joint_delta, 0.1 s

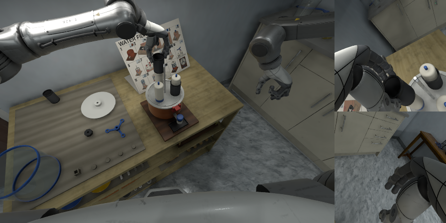R joints 91 79 -108 99 -94 96 -24, 490 -466 205, 0 0 -100, -51 -86 0, 42, tips 14 22 134, 26 79 135, 7 80 135, -11 44 71. L joints 78 43 -65 109 72 -63 30, 639 -23 308, -1 1 -100, -57 82 1, 42, tips 14 -21 134, 26 -78 135, 7 -79 135, -11 -47 60. Torso joints 777. Base. Head -6 55. Camera 128 -9 664, 56 -6 -83, -10 -100 0

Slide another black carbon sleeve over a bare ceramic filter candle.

R500500500500500500500501t500500500m500500500r500500500 L488499481503475517506485t500486497i499507499m500507498r500500500 B500500500 E500500
